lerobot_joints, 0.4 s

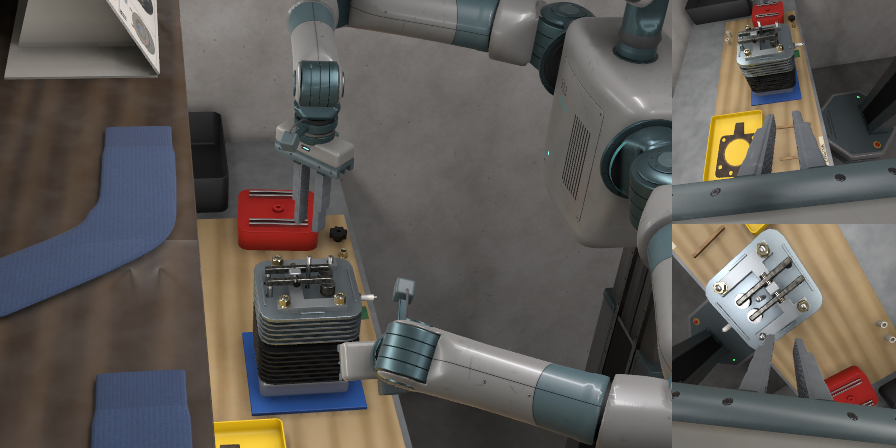R joints 91 27 -89 113 -89 90 41, 533 -72 297, 0 1 -100, 69 -72 0, 27. L joints 78 78 -81 109 -52 67 -68, 502 323 326, 0 -71 -71, -100 0 0, 24. Torso joints 889. Base. Camera 796 1455 1394, -16 -80 -58, -99 15 6
{"right_j1.pos": 91.1, "right_j2.pos": 27.4, "right_j3.pos": -89.3, "right_j4.pos": 112.5, "right_j5.pos": -89.0, "right_j6.pos": 90.3, "right_j7.pos": 41.3, "right_grip.pos": 21, "left_j1.pos": 78.4, "left_j2.pos": 77.5, "left_j3.pos": -81.3, "left_j4.pos": 109.0, "left_j5.pos": -52.4, "left_j6.pos": 67.1, "left_j7.pos": -68.1, "left_grip.pos": 19, "t1.pos": 888.8, "forward.pos": 0.0, "left.pos": 0.0, "turn_left.pos": 0.0}

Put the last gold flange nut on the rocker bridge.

{"right_j1.pos": 86.9, "right_j2.pos": 41.5, "right_j3.pos": -92.2, "right_j4.pos": 124.4, "right_j5.pos": -94.1, "right_j6.pos": 87.8, "right_j7.pos": -20.1, "right_grip.pos": 21, "left_j1.pos": 78.4, "left_j2.pos": 77.5, "left_j3.pos": -81.3, "left_j4.pos": 108.9, "left_j5.pos": -52.4, "left_j6.pos": 67.2, "left_j7.pos": -68.1, "left_grip.pos": 19, "t1.pos": 888.4, "forward.pos": 0.0, "left.pos": 0.0, "turn_left.pos": 0.0}
